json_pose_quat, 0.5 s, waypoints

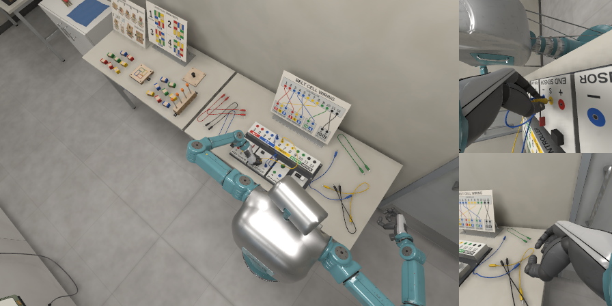R 379 -321 1059, 6 71 -70, 100 -8 0, 9, tips 17 30 106, 18 64 108, 6 44 74. L 313 330 893, 43 -43 -79, 65 76 -6, 0, tips 15 -36 124, 17 -57 125, 6 -45 63. Base. Camera -132 -48 2387, 23 34 -91, 63 -77 -13
{"right": {"position": [0.379, -0.321, 1.059], "rotation": [0.260, -0.678, -0.627, -0.283], "gripper": 0.009, "thumb": [0.017, 0.030, 0.106], "index": [0.018, 0.064, 0.108], "middle": [0.006, 0.044, 0.074]}, "left": {"position": [0.313, 0.330, 0.893], "rotation": [0.293, 0.316, 0.891, -0.139], "gripper": 0.000, "thumb": [0.015, -0.036, 0.124], "index": [0.017, -0.057, 0.125], "middle": [0.006, -0.045, 0.063]}, "base": [0.000, 0.000, 0.000]}

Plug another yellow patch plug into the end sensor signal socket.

{"right": {"position": [0.380, -0.321, 1.059], "index": [0.018, 0.064, 0.107], "middle": [0.007, 0.044, 0.074]}, "left": {"position": [0.313, 0.330, 0.886], "gripper": 0.001, "thumb": [0.017, -0.050, 0.119], "index": [0.018, -0.043, 0.120]}, "base": [0.000, 0.001, 0.000]}
